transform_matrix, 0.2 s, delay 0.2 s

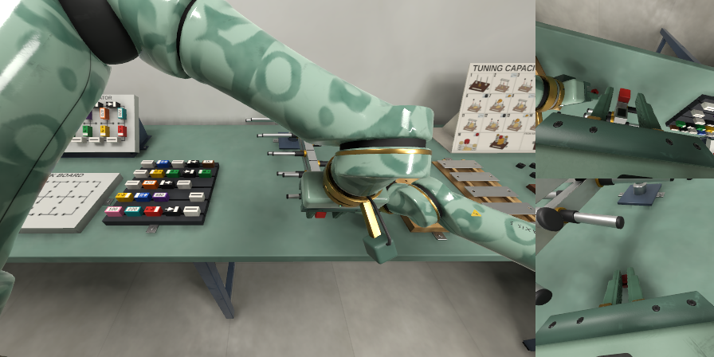R 627 -51 36, 52 62 -59, 76 -65 0, 11. L 463 -9 131, 33 10 -94, -30 95 0, 40. Base. Head 17 43. Camera 213 25 432, 70 22 -68, 29 -96 0
right matrix: 0.383 0.761 0.524 0.627 0.443 -0.649 0.618 -0.051 0.811 -0.005 -0.585 0.036; gripper: 0.011
left matrix: -0.896 -0.297 0.331 0.463 -0.278 0.955 0.105 -0.009 -0.347 0.002 -0.938 0.131; gripper: 0.040
base: 0.000 0.000 0.000
head: 0.299 0.750

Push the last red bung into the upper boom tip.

right matrix: 0.446 0.750 0.489 0.594 0.296 -0.639 0.710 -0.090 0.845 -0.171 -0.507 0.077; gripper: 0.000
left matrix: -0.906 -0.097 0.413 0.465 -0.094 0.995 0.028 -0.002 -0.414 -0.014 -0.910 0.172
